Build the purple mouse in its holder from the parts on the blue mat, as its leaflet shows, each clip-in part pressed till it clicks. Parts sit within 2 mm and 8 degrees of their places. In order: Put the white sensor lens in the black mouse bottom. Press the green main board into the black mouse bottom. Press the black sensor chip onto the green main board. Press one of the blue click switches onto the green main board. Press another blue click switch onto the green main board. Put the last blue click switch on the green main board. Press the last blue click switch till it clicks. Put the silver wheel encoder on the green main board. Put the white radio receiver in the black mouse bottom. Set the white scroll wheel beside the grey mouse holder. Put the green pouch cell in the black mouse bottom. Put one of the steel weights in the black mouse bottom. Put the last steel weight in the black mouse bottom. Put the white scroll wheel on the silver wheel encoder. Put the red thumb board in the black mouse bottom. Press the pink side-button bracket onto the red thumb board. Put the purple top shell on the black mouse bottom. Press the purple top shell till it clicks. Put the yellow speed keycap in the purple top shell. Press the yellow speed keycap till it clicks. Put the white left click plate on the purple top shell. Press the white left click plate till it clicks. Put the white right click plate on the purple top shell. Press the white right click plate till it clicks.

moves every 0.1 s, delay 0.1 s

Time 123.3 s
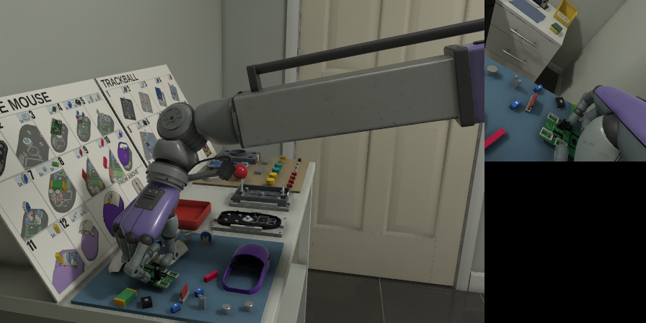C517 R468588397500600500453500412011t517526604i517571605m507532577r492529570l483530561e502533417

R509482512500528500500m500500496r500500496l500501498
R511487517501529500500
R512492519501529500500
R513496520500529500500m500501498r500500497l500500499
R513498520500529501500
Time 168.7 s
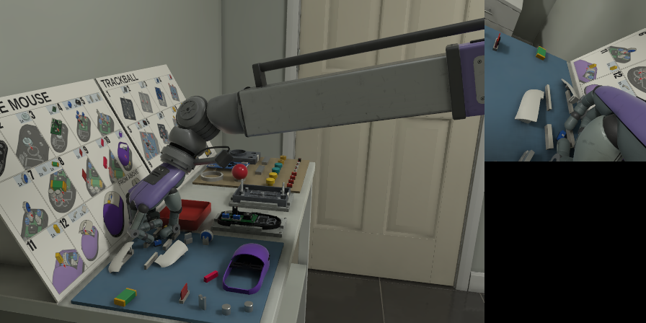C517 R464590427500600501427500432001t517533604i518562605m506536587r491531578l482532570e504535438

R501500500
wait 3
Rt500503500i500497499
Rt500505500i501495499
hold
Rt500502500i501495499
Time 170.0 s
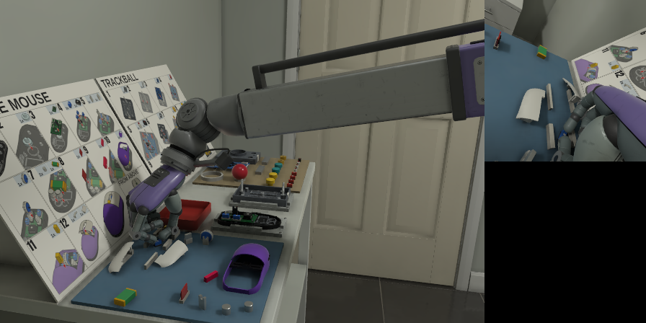C517 R464591426500600501427500432000t517537604i519558603m506535584r491530576l482531567e504535438

R501493500500501499500m500498496r500499496l501499496
R501486500499503499500m500499496r500499496l501499496
R501479500499505499500t500505497m500499496r500499496l501499496
R502471502498509499500m500499496r500499496
R504465503496514498500m500499496r500499496l500500498
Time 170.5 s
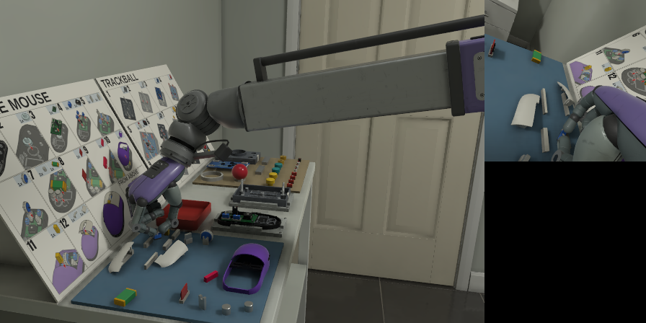C517 R464586427501600500424501435000t518536605i519557604m506533578r491529571l484530561e504531438

R510466509495517497500m501499496r500499496l500501498
R517473517495517496500
R524483523495517497500i501495497m500500497r500500497l500501499
R528492526495517498500
R529497527495518498500
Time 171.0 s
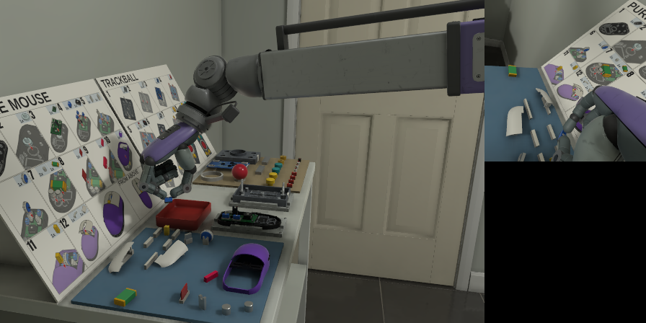C517 R470572433505599491409501459000t518537604i519557604m507531572r492528566l483531557e514519441

R529499528495518498500m500501498r500501497
R530499528495517498500
R530499528495517498500
R530502527495517499500
R528508526495517499500
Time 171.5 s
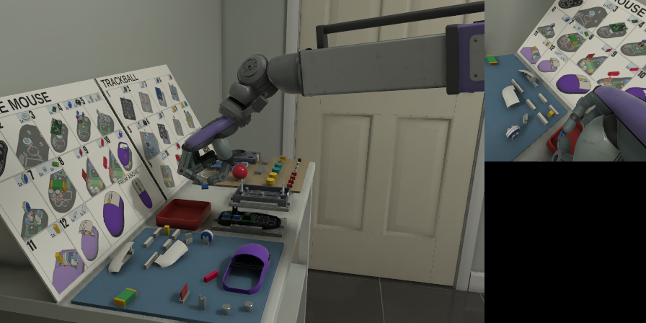C517 R485572447504598479401502490000t518537604i519557604m507533570r492529565l483531556e532519450

R523516521495517500500
R516526514495517500500
R509528508496514500500
R504524503498508500500
R502515500499504500500
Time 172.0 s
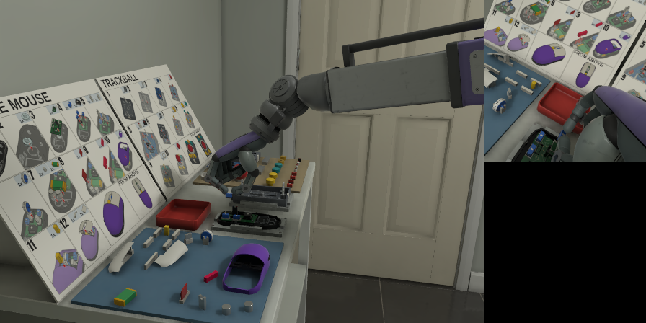C517 R495582456496595470402502520000t518537604i519557604m507533570r492529565l483531556e544529454

R501506499
hold
hold
R500499500500498501500
R500500500500496501500
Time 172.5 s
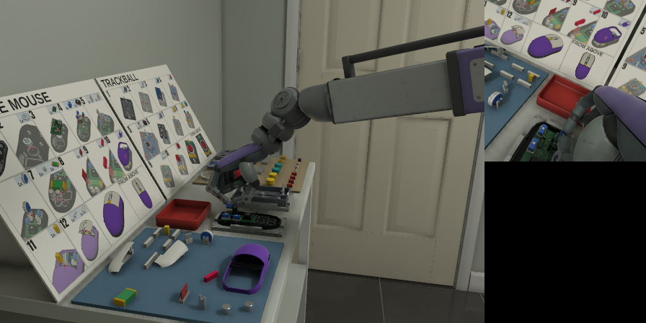C517 R495586456495595469403503523000t518537604i519557604m507533570r492529565l483531556e545532454

R501500500499495501500
R501500499499496501500
R501502500
R501503500500499500500
R501503500
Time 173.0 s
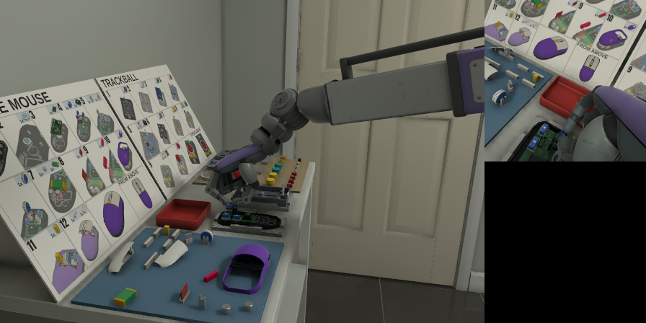C517 R495587456496595468401501517000t518537604i519557604m507533570r492529565l483531556e544534456

R501502500
R501501500
R501501500t500505498i500496498
hold
Rt500503499i500497499
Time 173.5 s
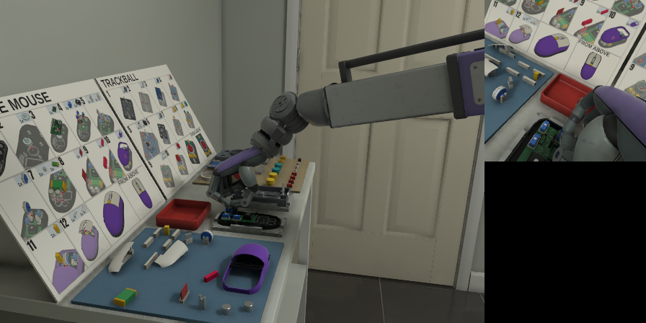C517 R495588456496595468401502517000t518541602i520553602m507533570r492529565l483531556e544535456

Rt501503499
Rt501503499
Rt501504499i501497498
Rt500502499i500498499m500500503r500500501l500500502
Rt500498501i500503501m500500506r500500504l500500504
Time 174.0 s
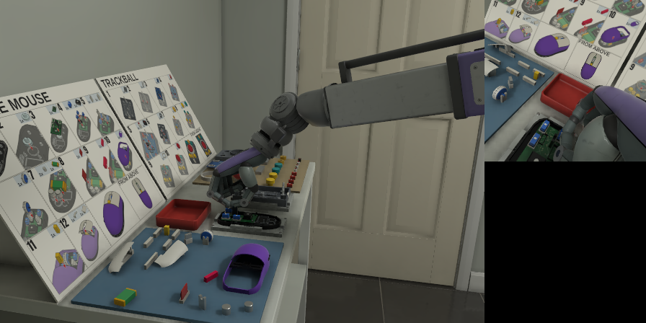C517 R495588456496595468401502517000t518542603i520553602m507533570r492529565l483531556e544535456

Rt500494503i499507502m499502513r500502510l500500508
Rt500494501i499508502m500502508r500501507l500500508
Rt500494501m500501505
Rt500495501i499505502m500501503r500501503l499501506
Rt500498500i499502500l500501506
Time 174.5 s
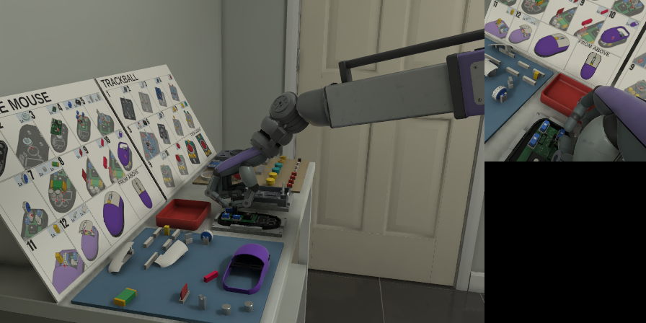C517 R495588456496595468401502517000t518536604i519560604m507534581r492530574l483531565e544535456

Ri499500500m500501503r499501503l500501504
R501497500t500501500i500499500m500501503l500501502
R501495500m500501503
R501492500
R501490500
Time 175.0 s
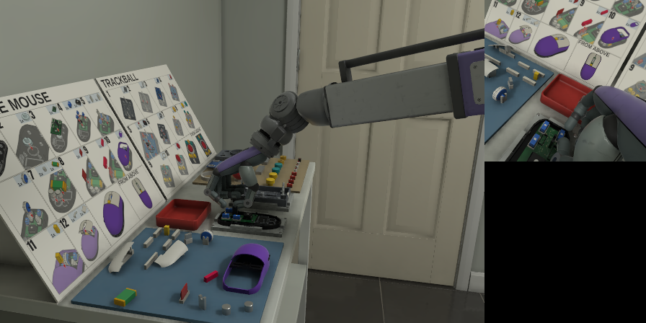C517 R495588456496595468401502517000t518534604i518561605m507535586r491531578l482532570e544534456

R501491500
hold
hold
hold
R501493500
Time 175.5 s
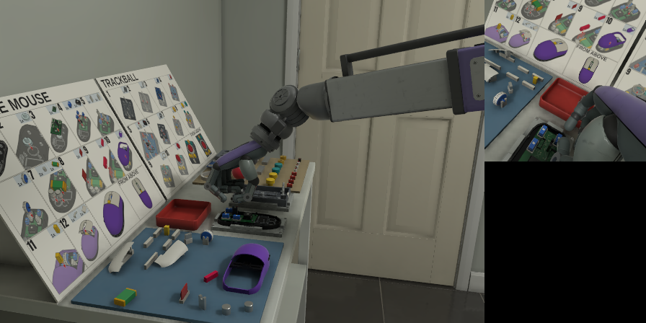C517 R495585456496595468401502517000t518535604i518561605m507536586r491531578l481532570e544532456

R501488500501500501500
R502487499504501504500
R503489498508503508500
R503490498511504510500
R503491498511503510500
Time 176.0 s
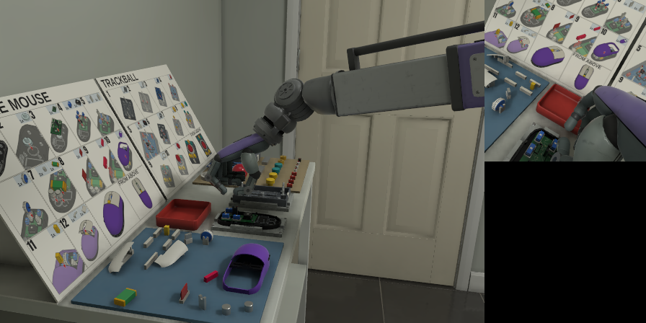C517 R495580456490596474402495519000t518535604i518561605m507536586r491531578l481532570e547529453

R503491498511503510500
R503491498511504510500
R503491498511504510500
R503492498510503509500
R502495498506502506500
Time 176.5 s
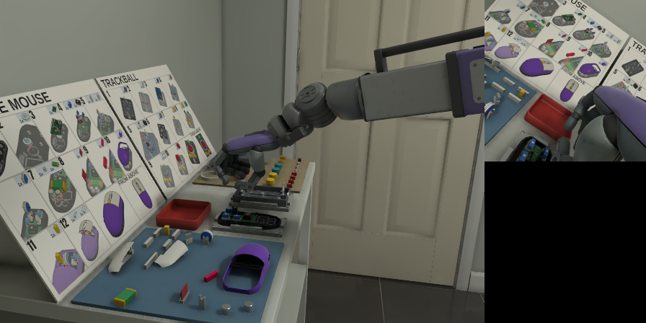C517 R495576456472596495406473521000t518535604i518561605m507536586r491531578l481532570e556529442

hold
hold
hold
hold
Rt512506502i500506503m499504507r500501501
Rt533520500i497535510m497525528r499506515l499502504
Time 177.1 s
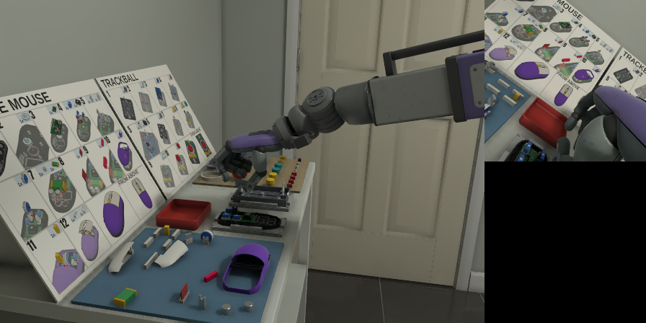C517 R495575456467594500408467522000t518535604i518561605m507536586r491531578l481532570e558530439

Rt543536490i501562500m496572534r494546539l493518525
Rt533548477i505566483m498596509r493584529l481557529
Rt509549469i508542479m501583482r494592499l477576508
Rt490536476i508515489l486564486
Rt489517488i504503497m501510492r499525485l494527486
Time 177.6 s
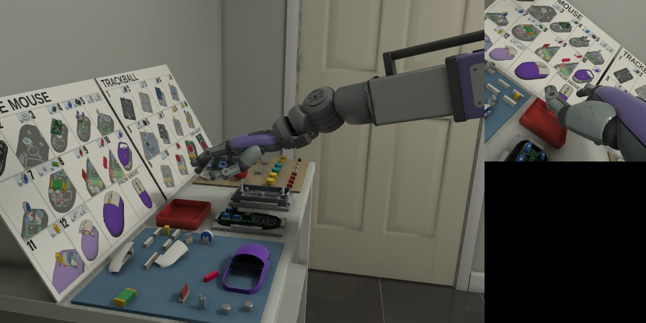C517 R495575455467594500408467522033t569586585i522634598m503633612r484611614l463586602e558530439

Rt494502499i499490510m500494505r500508494l500507494
Rt497486509i492464524m499466519r500486510l501494505
Rt491472513i491435525m500418510r503438518l506469515
Rt480460509i496431513m502407483r506411497l515434505
Rt470457499i500449500m502436469r507421470l518431483
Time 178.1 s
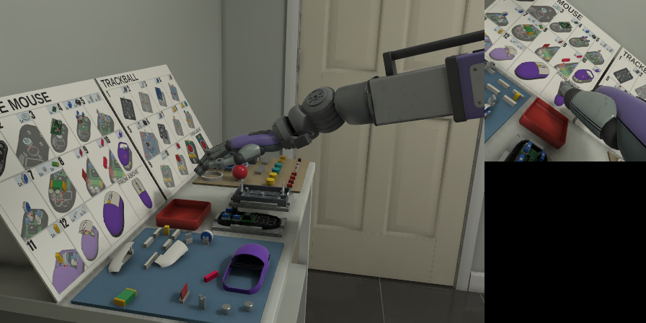C517 R495575456467594500408467522000t553589584i518600620m503604622r484612614l461604595e558530439

Rm502475477l510453473
Rt487485495i500491498m501492488l507484481
Rm501495493r501496492l505496493
R501501500t499499499r501497493l502498494
R501507501t499499499l502499495
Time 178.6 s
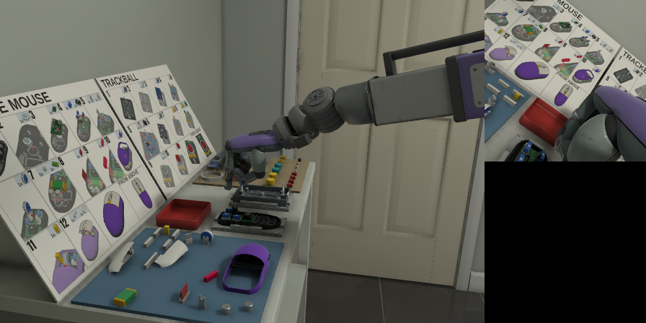C517 R495575456467594500408467522000t524546582i517552620m506538589r491533583l479533576e558530439

R501514501t499499499m500500499r500499497
R501517501t499499498
R501517500501500500500t499500498
R501513500
R501507500t499500499
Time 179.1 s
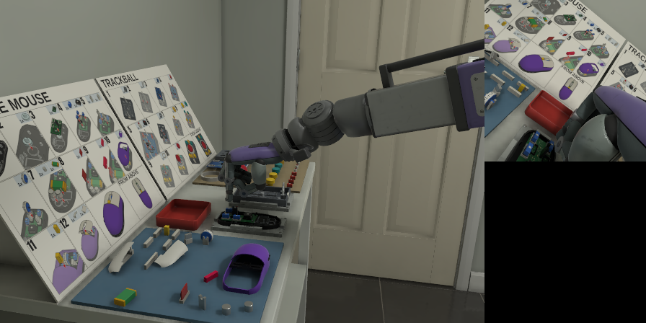C517 R495582456467594501408467521000t522545581i518550619m506536587r491531578l481532571e558536439

R501503500
hold
hold
hold
R501500500
R501503500
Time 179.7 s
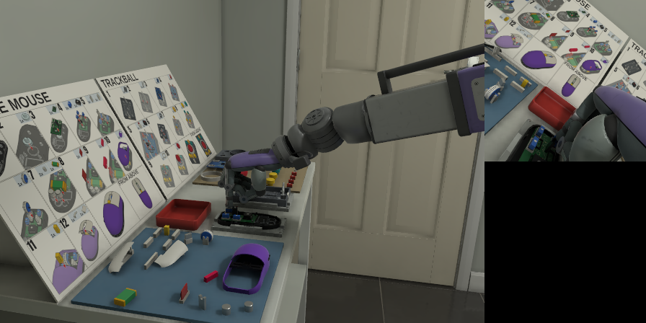C517 R495584456467594501408467521000t522545580i518550619m506536587r491531578l481532571e558538439

R501505500
R501505500i500499500
R500507500
R500509500
R500511500i500497499
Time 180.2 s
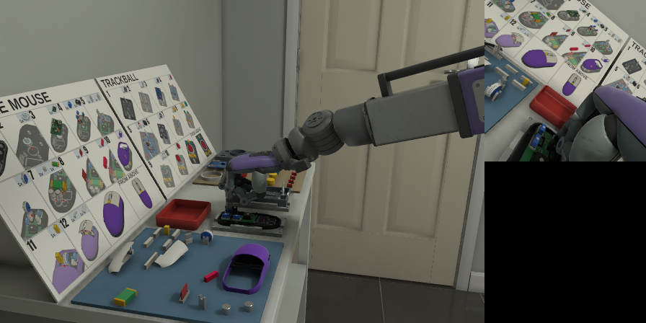C517 R495585456466594501408467521000t522545580i517551620m506536587r491531578l481532571e558539439

R500513500
R500515501i501496499
R499501501500500499500i501495498
hold
hold
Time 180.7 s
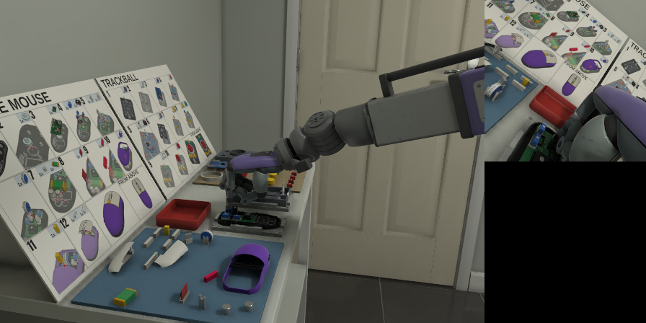C517 R496585456466594501408466522000t522545580i518550619m506536587r491531578l481532571e558539439

Ri500499500
Ri500501500
Ri500499500
R500502500i500498499
R500500500i500499500
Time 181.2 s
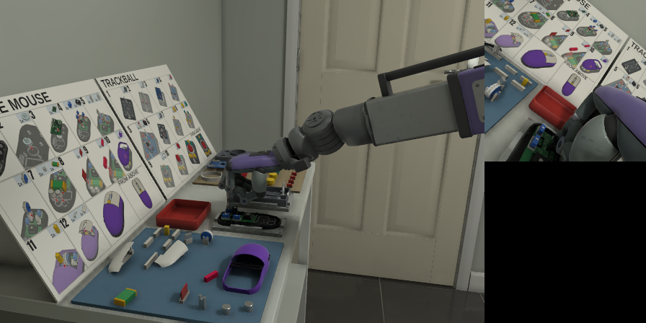C517 R495585456466594501408467522000t522545580i518548619m506536587r491531578l481532571e558539439

R500499500
Ri500498499
Ri499500500
Ri500501500
Ri500499500
R501496500i500501500
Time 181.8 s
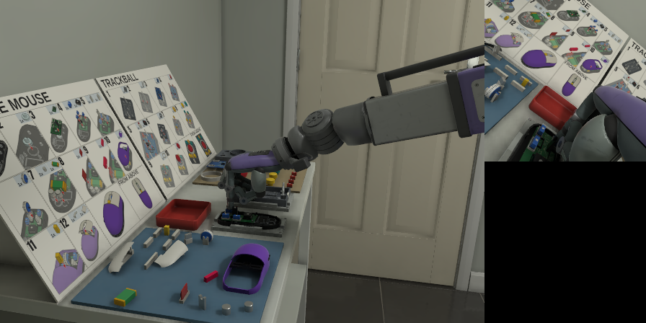C517 R495585456466594501408467522000t522545580i518548619m506536587r491531578l481532571e558539439

R501488500i500502500
R501481500
R501478500
R501481500
R501489500
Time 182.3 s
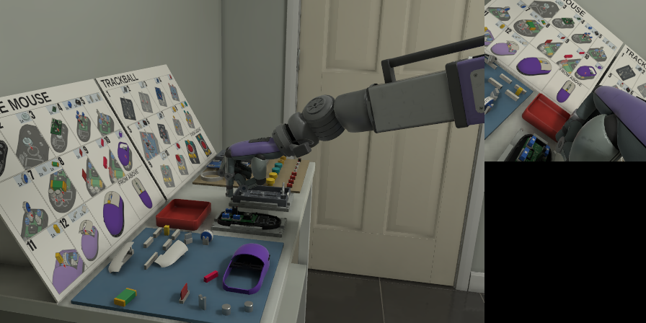C517 R495577456467594501408467522000t522544580i518549619m506536587r491531578l481532571e558533439

R501496500499500500500
hold
hold
Rt499500501i499502501
Rt499500509i498513503
Rt496485532i497531504
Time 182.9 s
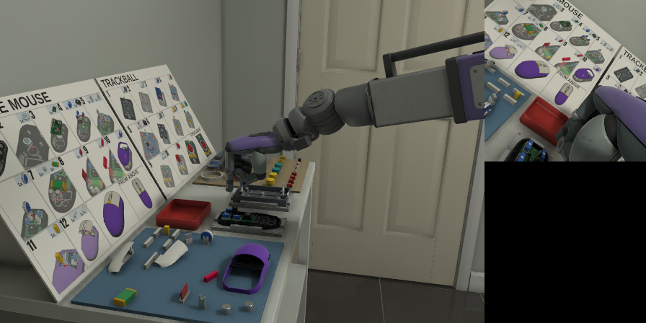C517 R495575456467594500408467522000t522544580i518550619m506536587r491531578l481532571e558531439

Rt495465539i498544500l501500500
Rt495454529i500539496
Rt498464511l501500500
Rt498476501
hold
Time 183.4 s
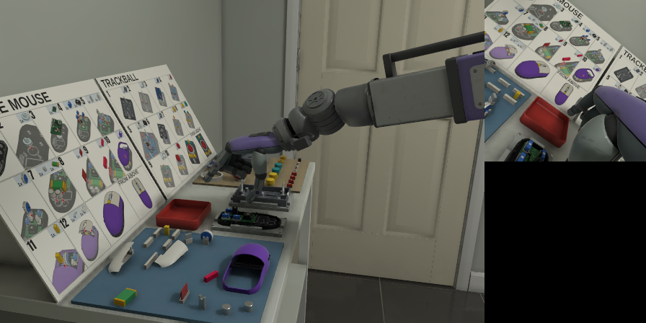C517 R495575456467594500408467522046t516507622i515598620m506537587r491531578l481532571e558531439

hold
R499493486500503498500t500503500i500497501
R497488471500506496500t501508500i500494502
R496488457500508495500t500511500i499492502
R496493450500510494500t500510499i499491502
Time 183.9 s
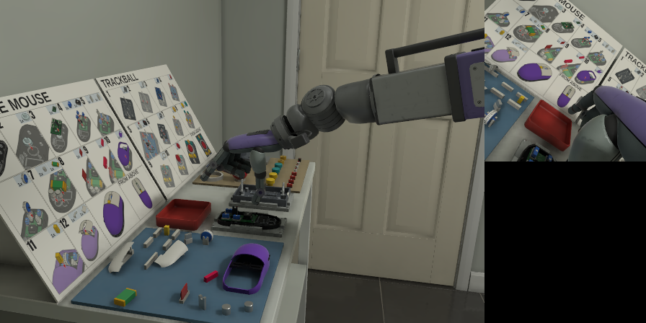C517 R495573450469595502408470526058t515495622i516600620m506537587r491531578l481532571e557528433

R496496446499511493500t500510494i500491498
R495498444498511493500t500511487i500491493
R495499444498511493500t500509487i500491488
R495499444498511493500t501509490i501490486
R495499445498511493500t502509494i502490491
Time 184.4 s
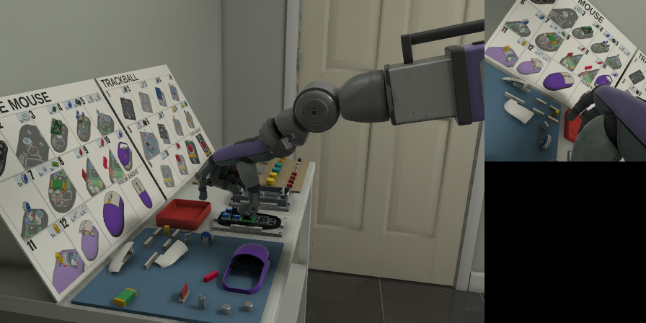C517 R492572422482598505412482543033t515513611i515585614m506537587r491531578l481532571e551522404

R495500445498511494500t502510496i502490496
R495502446497511494500t501510498i501490499
R495507448497510494500t500511499i501490499
R496515458497509494500t500509500i501495500
R497522468497508495500t500506500i501495500
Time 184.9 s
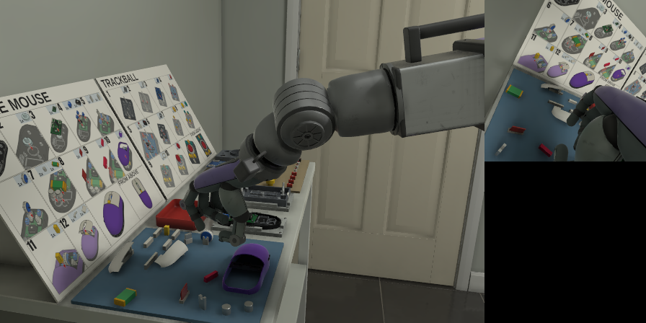C517 R490573393494600503421493560010t517528604i517568605m506536587r491531578l481532571e542520376

R498522480497506496500t500501500i500499500
R499517488498504498500t500495499i500496498m500499498r500500498l501500499
R501510495499502499500t500495499i500498499m499500500r500501500l501500500
Rt500501500i500497500m500500501
Ri500499500m500500501
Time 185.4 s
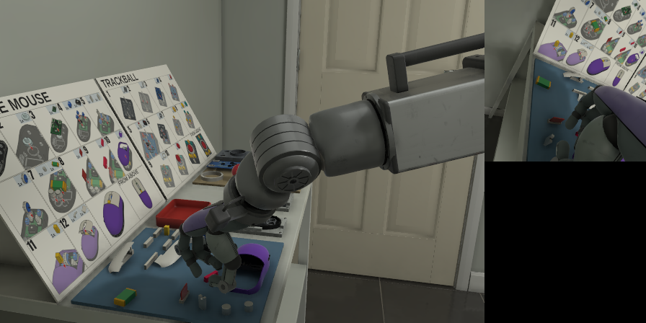C517 R489583382500600501427499568005t517529603i518563604m506536586r491531577l481532570e537527367

Rt500504500
R500499501t500501499i500497499m500500499r500499499l501500499
R498503499499501500500t500501500i500499500m500501500r500499500l501501500
R497507498t500501499i500498499m500500499r500499499l501500500
R498509498499501500500t500501500i500501500m500500501r500500499
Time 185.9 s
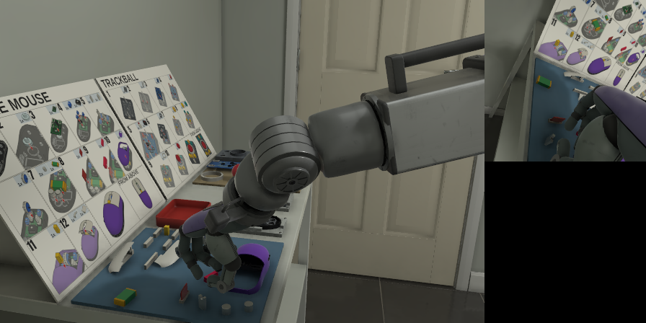C517 R489584382500600500427500569000t517533603i519561604m506536586r491531578l482532570e536527367

R500508500r500500499
R501507501t500500501l500501501
R501505501
R501503500
R501502500
